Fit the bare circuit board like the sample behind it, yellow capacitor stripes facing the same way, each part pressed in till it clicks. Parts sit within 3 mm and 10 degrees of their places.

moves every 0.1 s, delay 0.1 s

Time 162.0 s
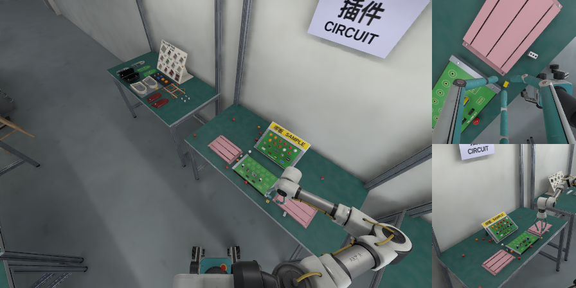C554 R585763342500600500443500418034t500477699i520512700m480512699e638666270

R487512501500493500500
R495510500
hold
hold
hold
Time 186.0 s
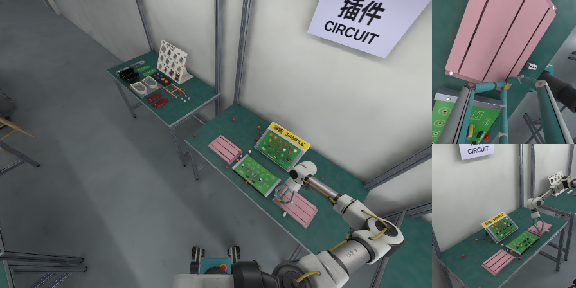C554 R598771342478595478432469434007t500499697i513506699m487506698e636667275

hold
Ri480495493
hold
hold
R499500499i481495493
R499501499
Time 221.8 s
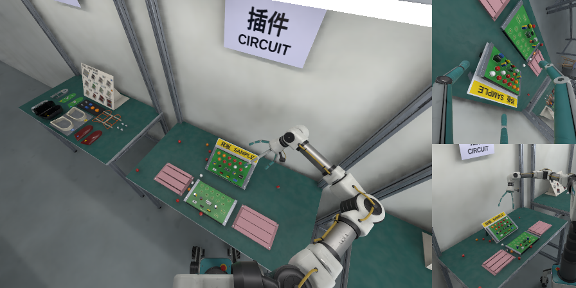C554 R555720383443582503424446536175t500404700i584549700m417548700e627660295

R514503492487516510500
R513505492487516510500
R513505492487516510500
R512507492486515510500
R512507492486515510500
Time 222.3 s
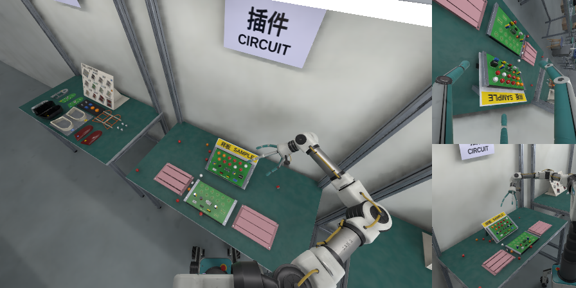C554 R560721380432573503445446564175t500404700i584549700m417548700e630662288

R511508493485514511500
R511509493485514510500
R511510493484514510500
R511511493484513510500
R510511494484513510500
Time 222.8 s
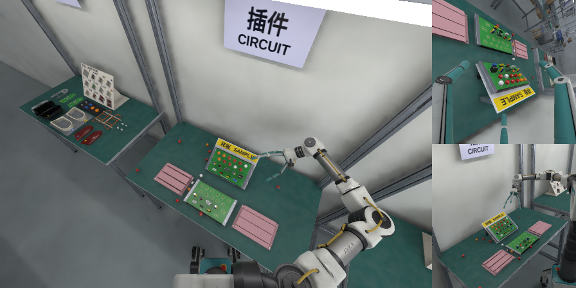C554 R565725377422562504469457585175t500404700i584549700m417548700e632664284

R509512494483512510500
R508512494483512510500e498508503
R507513494483511511500e497507504
R507513495483511511500
R506514495482510510500
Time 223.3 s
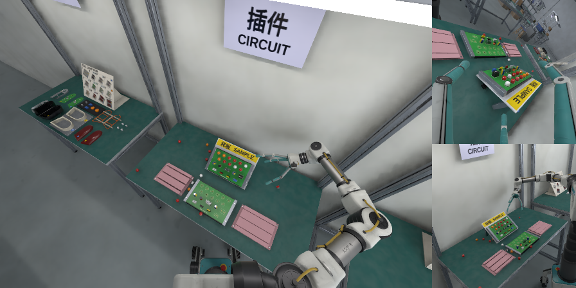C554 R569730375413550504492478597175t500404700i584549700m417548700e632667284

R506514496481509510500
R505514496481509510500e492521508
R504515496481508510500e491527506
R503515496481508510500e490530505
R503516496481507510500e488531506
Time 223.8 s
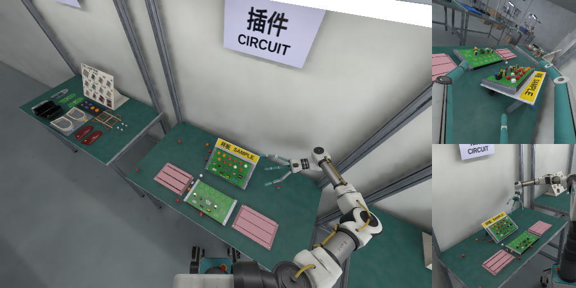C554 R571736374407537504507507600175t500404700i584549700m417548700e630674285

R502516497481507511500e486532507
R502516497481506511500e483533508
R501516498480506511500e481533510
R500516498480505510500e479532511
R498516498480504510500e476530513
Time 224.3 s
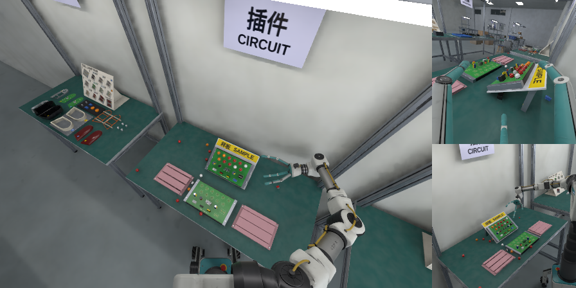C554 R572743374403523504513538592175t500404700i584549700m417548700e624687287

R494513498484503508500e479525512
R491509499488502506500e483518509
R492504499
hold
hold
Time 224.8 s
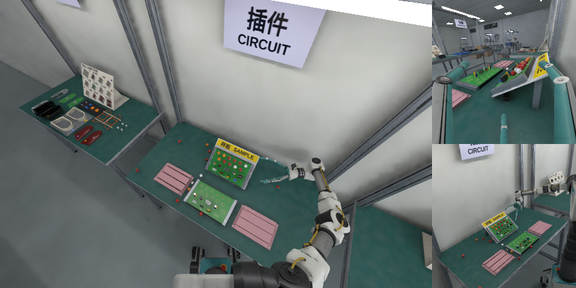C554 R570747373401514504511556582175t500404700i584549700m417548700e618697290

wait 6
R499498498
hold
hold
R498497501496502499500
R496497504492503498500
R490497505492502498500
R484497504
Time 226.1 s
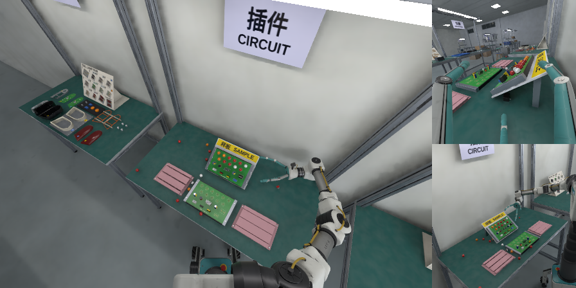C554 R570747375401515506514561578175t500404700i584549700m417548700e618696290

R480498504498498500500
R480499503498498500500
R480499503
R479499502e493510503
R479498501
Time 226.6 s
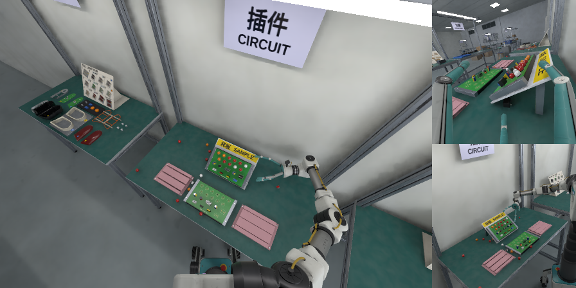C554 R562747377401516503513564576175t500404700i584549700m417548700e617697291

R479498501
R480498502500500500500
R480498502
R480498502
R479499501
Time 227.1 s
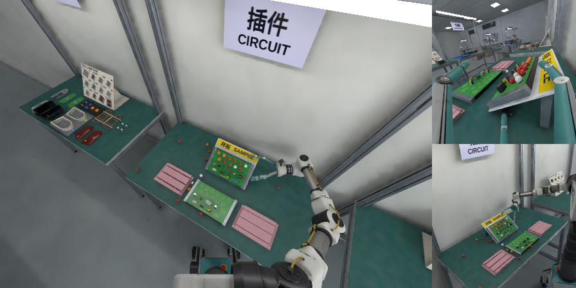C554 R553747378401516503512564576175t500404700i584549700m417548700e616700291

R479498501
R479499502
R480499502
R481499502
R487500500
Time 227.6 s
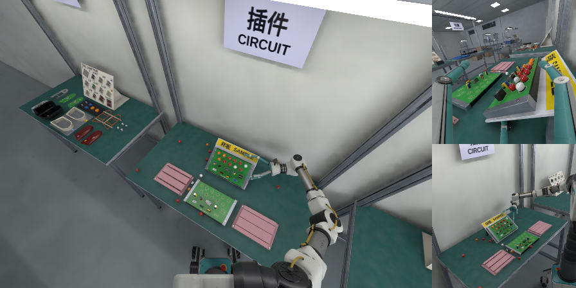C554 R545747379401516503512564576175t500404700i584549700m417548700e614702291

R493502499
R498504499
R499504499
R499503499
hold
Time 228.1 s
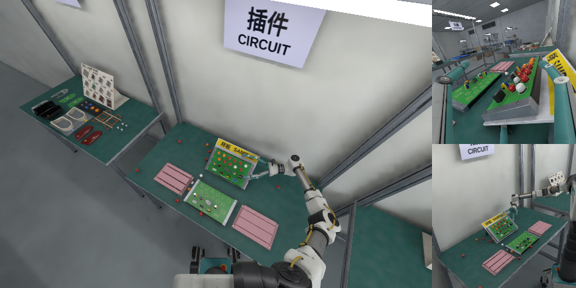C554 R543749380401516503512564576175t500404700i584549700m418547700e613703292

Rm497502499
Rm496503498
R498499499m495503498
R499499499m494504497
R503499499m493504497
R508500498
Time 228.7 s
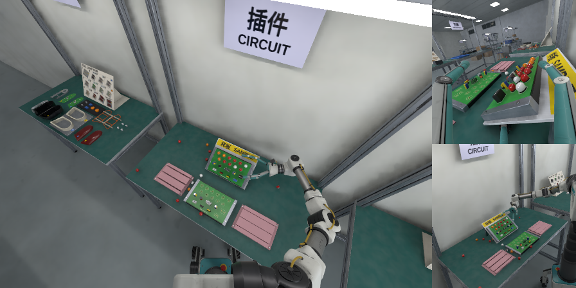C554 R543749380401516503513564576175t500404700i584549700m419546701e613703292

R512500497m493505497
R515500497m493505496
R517500496m492506496e501495503
R518500495501500499500
R519500495m491507496
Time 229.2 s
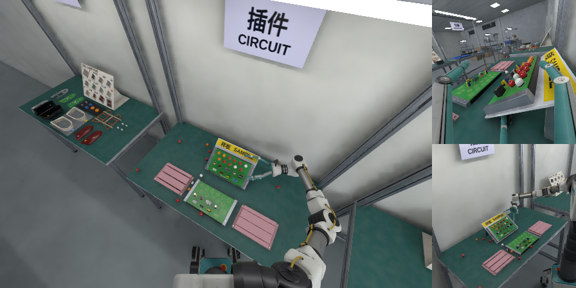C554 R548749379401515503512564576175t500404700i584549700m419546700e614702292

R519500494502499499500m490507496
R519500494502499498500
R519500495m490509495
R518498495m496505498
R518497495502500499500m504497502
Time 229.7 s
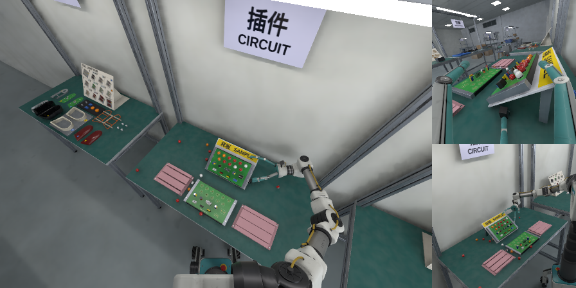C554 R557750377401517503513562578175t500404700i584549700m410553696e615701291

R517497494m506495503
R517498495m506495503
R516498495501500499500
R515498496
R514498495501501498500
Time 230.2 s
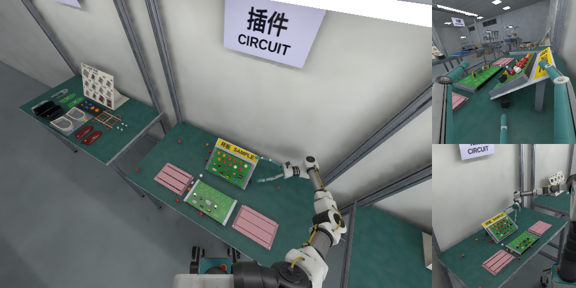C554 R565750375402518503513560579175t500404700i584549700m416548700e616699290

R513497496
R511494496
R509489497
R509484497
R511479496
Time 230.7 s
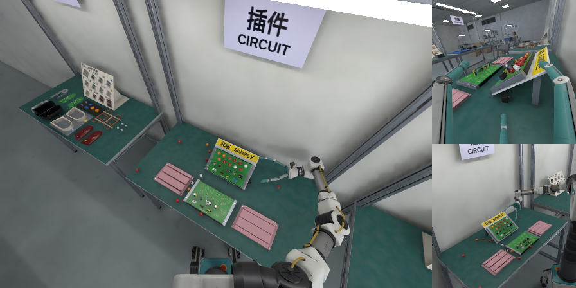C554 R570748374402519504515560579175t500404700i584549700m416548700e618698289

R512479496
R511482497
R506488498e502492502
Re500495503
hold
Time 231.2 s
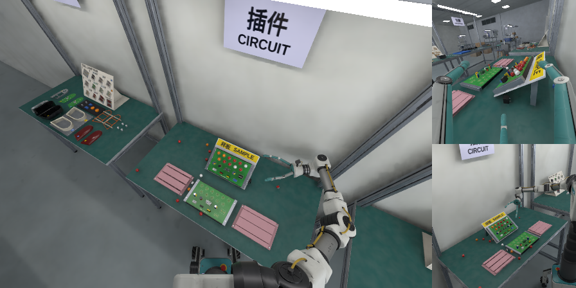C554 R575741374402519504515560579175t500404700i584549700m416548700e621694287

hold
hold
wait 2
R498488498504498494500
R496478497508496488500
R495469494511494484500
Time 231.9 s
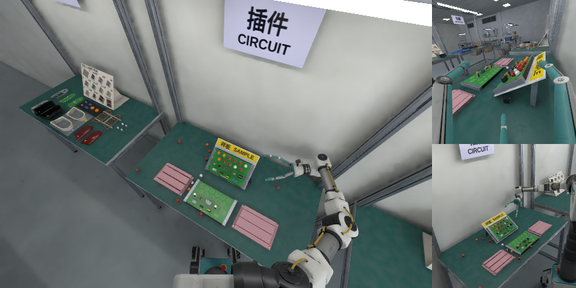C554 R575739373403522503516557580175t500404700i584549700m416548700e622693287

R493469491511492483500
R492470490510491482500
R490471489510490482500
R489472487510490483500
R487473485510489484500
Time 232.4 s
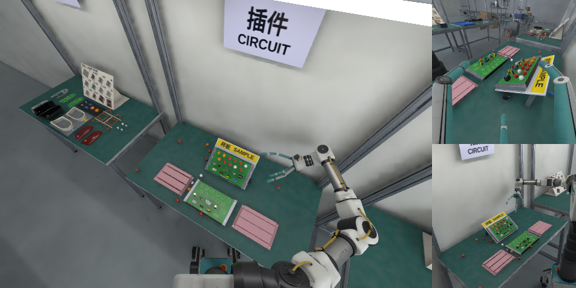C554 R573728370412547497518539590175t500404700i584549700m416548700e630682281

R486476483509488484500
R484479482508487484500
R483485481508486484500
R482493482507486485500
R483507496505488488500e493500514
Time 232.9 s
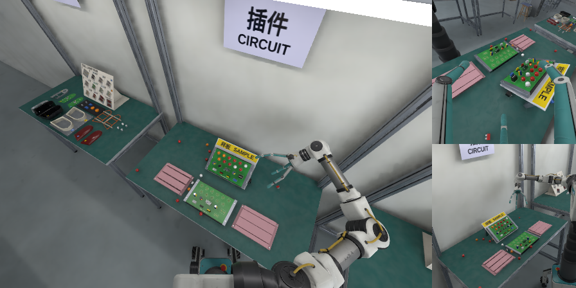C554 R568721362427568489507523597175t500404700i584549700m416548700e633675278

R485520512503491491500
R486530529502494495500
R487533537
R488530536
R490525531
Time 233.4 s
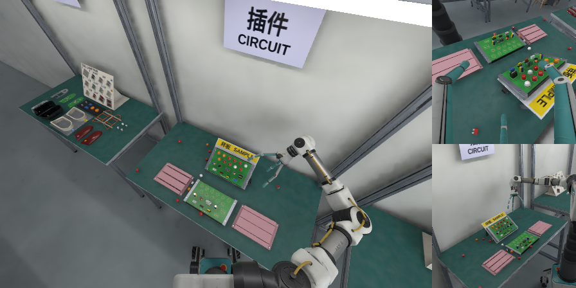C554 R562732370436575485498518598175t500404700i584549700m416548700e627679289

R491520525
R493516520
R495510513
hold
hold
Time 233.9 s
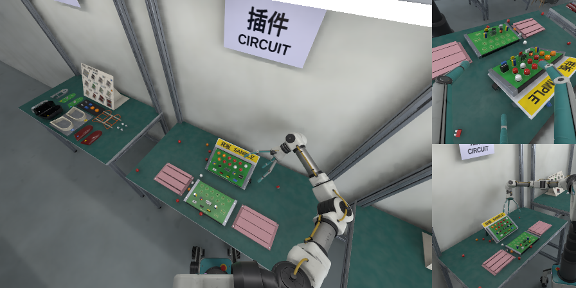C554 R560740380436575485498519598175t500404700i584549700m416548700e618684299

hold
hold
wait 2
R493503496498500501500
R486509494496499503500
R480514492494498504500
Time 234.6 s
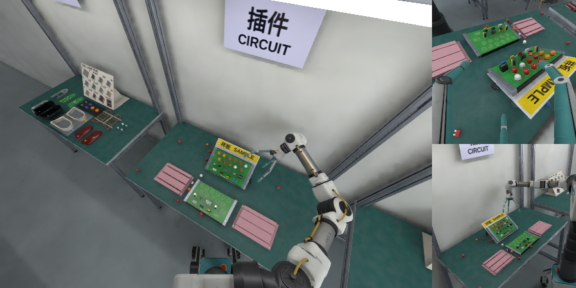C554 R559741380436575485499518598175t500404700i584549700m416548700e617684299

R478516492494497504500
R478516491494496504500
R478517491494496505500
R478517491494496506500
R479518491494496506500
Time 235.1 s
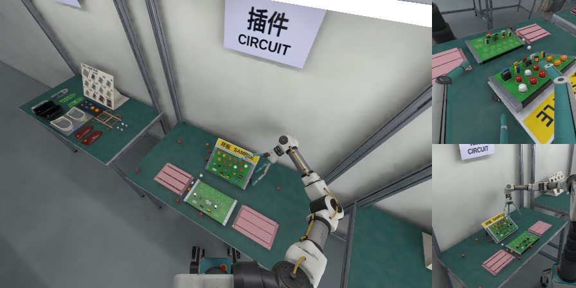C554 R550747377432569475492527596175t500404700i584549700m416548700e612689303

R479518491494497505500
R480516491495499504500e487508507
R483513491
R488509492499500501500
R493505494
